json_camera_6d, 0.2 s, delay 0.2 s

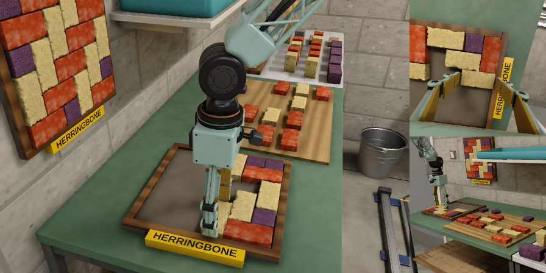R 29 169 819, 0 85 52, -27 50 -82, 113. Base. Camera 622, 1 -85 -52
{"arm": {"position": [0.029, 0.169, 0.819], "rotation": [0.962, 0.145, -0.231, -0.273, 0.499, -0.822], "gripper": 0.113}, "base": [0.000, 0.000, 0.000]}

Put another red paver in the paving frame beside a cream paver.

{"arm": {"position": [0.053, 0.103, 0.825], "rotation": [0.990, 0.082, -0.118, -0.144, 0.515, -0.845], "gripper": 0.066}, "base": [0.000, 0.000, 0.000]}
